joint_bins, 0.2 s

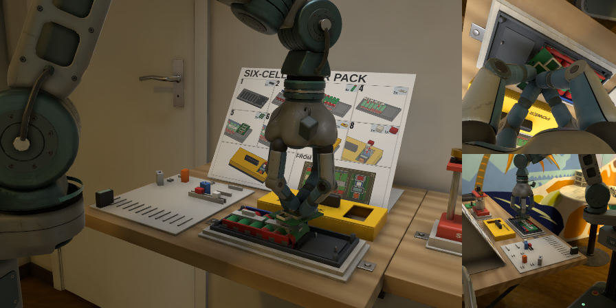R joints 57 0 14 106 -1 60 -110, 349 -445 875, 0 0 -100, 59 81 1, 16, tips 0 -18 157, 8 0 150, 0 17 158, -9 0 151. Torso joints 490. Base. Camera -248 -485 1095, 94 23 -24, 24 -97 2

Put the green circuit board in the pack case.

138 124 142 113 127 130 90 2 128 128 128 128 128 128 128 128 128 128 128 128 128 128 128 128
